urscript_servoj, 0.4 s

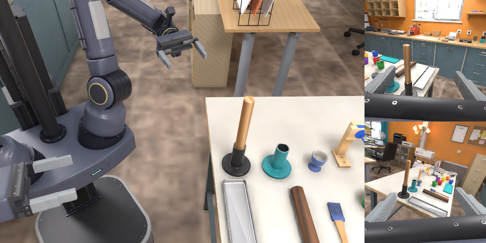R joints -5 8 -5 120 80 65 35, 409 -36 338, 24 97 -7, 93 -21 31, 110. L joints 27 -28 -70 124 53 90 46, 170 424 300, 98 -21 -8, -21 -98 -4, 110. Torso joints 468. Camera 814 -56 825, -58 42 -70, 58 81 0
servoj([-0.0795, 0.1400, -0.0920, 2.0878, 1.3899, 1.1371, 0.6029]) # right
rq_move(0) # right
servoj([0.4657, -0.4855, -1.2228, 2.1643, 0.9244, 1.5667, 0.8048]) # left
rq_move(0) # left
set_torso([0.468])

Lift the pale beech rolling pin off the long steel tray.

servoj([-0.1278, 0.1500, -0.0573, 2.0918, 1.4157, 1.0539, 0.6213]) # right
rq_move(93) # right
servoj([0.4982, -0.4721, -1.1613, 2.1460, 0.9215, 1.5510, 0.8389]) # left
rq_move(93) # left
